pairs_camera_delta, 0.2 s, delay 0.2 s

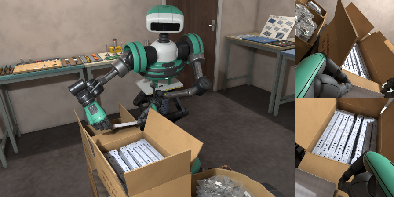R -170 125 1089, 36 66 66, 44 51 -74, 0, tips 15 43 125, 16 54 126, 6 43 68, -10 41 60, -21 41 55. L -40 110 1157, -79 46 -41, -59 -39 70, 0, tips 15 -43 124, 17 -52 126, 7 -45 63, -10 -43 56, -22 -42 51. Base. Camera 1483, -5 -92 -40

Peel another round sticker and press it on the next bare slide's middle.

R: position x=+0 y=-1 z=-3 thumb thumb_x=+1 thumb_y=+6 thumb_z=-2 index index_x=+1 index_y=-6 index_z=-2 middle middle_x=+0 middle_y=+0 middle_z=+1 ring ring_x=+0 ring_y=+0 ring_z=+0 little little_x=+1 little_y=-1 little_z=+1 | L: position x=+0 y=+0 z=+0 rotation rx=+0.0 ry=-0.1 rz=+0.0 thumb thumb_x=+0 thumb_y=-24 thumb_z=-12 index index_x=+5 index_y=+27 index_z=-14 ring ring_x=+0 ring_y=+1 ring_z=+1 little little_x=+1 little_y=+0 little_z=+1 | base forward=+0 left=+0 turn_left=+0.0
